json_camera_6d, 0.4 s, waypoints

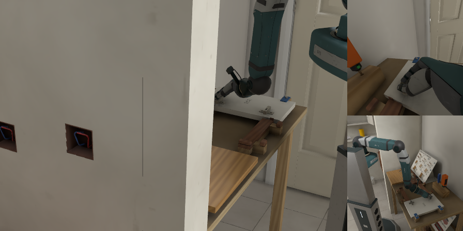R 151 -68 2036, -75 43 49, 36 -36 86, 1, tips 16 35 124, 16 57 126, 6 44 71. Base. Camera 825, 2 -91 -41
{"arm": {"position": [0.151, -0.068, 2.036], "rotation": [-0.550, -0.827, -0.118, 0.357, -0.361, 0.862], "gripper": 0.001, "thumb": [0.016, 0.035, 0.124], "index": [0.016, 0.057, 0.126], "middle": [0.006, 0.044, 0.071]}, "base": [0.000, 0.000, 0.000]}

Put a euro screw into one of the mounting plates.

{"arm": {"position": [0.151, -0.072, 2.033], "rotation": [-0.551, -0.827, -0.117, 0.356, -0.359, 0.863], "gripper": 0.000, "thumb": [0.016, 0.038, 0.123], "index": [0.016, 0.055, 0.125], "middle": [0.006, 0.044, 0.071]}, "base": [0.000, 0.000, 0.000]}
